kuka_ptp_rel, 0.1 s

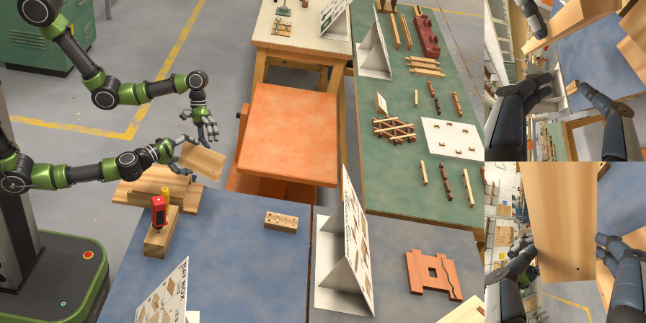R joints -18 4 95 95 -32 72, 639 60 1017, 71 53 -47, -14 -54 -83, 84, tips 0 -50 145, 12 51 146, -12 51 147. L joints 10 24 86 27 -103 -54, 685 155 1020, 49 -77 -41, -34 26 -90, 39, tips 0 29 145, 12 -28 146, -12 -28 147. Torso joints 677. Base. Camera 911 -1235 2108, -6 77 -64, 98 15 9

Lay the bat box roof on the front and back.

R: GRIP(69.3)
L: PTP_REL {A1 -0.43, A2 2.04, A3 -1.95, A4 -1.04, A5 0.01, A6 -3.97}
L: GRIP(39.7)
